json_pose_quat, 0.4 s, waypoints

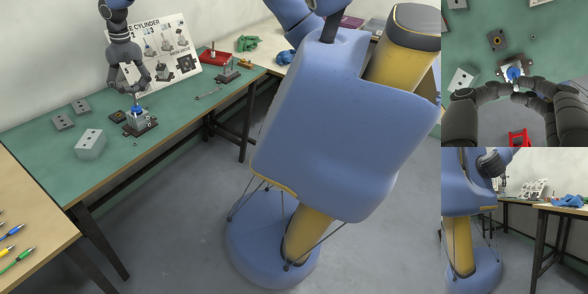R 611 243 962, 1 0 -100, -51 -86 0, 0, tips 0 -13 159, 15 13 161, -15 3 157. Base. Camera -19 752 1420, 33 -64 -69, -87 -49 4
{"arm": {"position": [0.611, 0.243, 0.962], "rotation": [0.002, -0.964, 0.266, -0.002], "gripper": 0.000, "thumb": [0.000, -0.013, 0.159], "index": [0.015, 0.013, 0.161], "middle": [-0.015, 0.003, 0.157]}, "base": [0.000, 0.000, 0.000]}

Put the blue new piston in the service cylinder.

{"arm": {"position": [0.611, 0.243, 0.948], "thumb": [0.000, -0.007, 0.155], "index": [0.015, 0.001, 0.154], "middle": [-0.015, 0.003, 0.158]}}
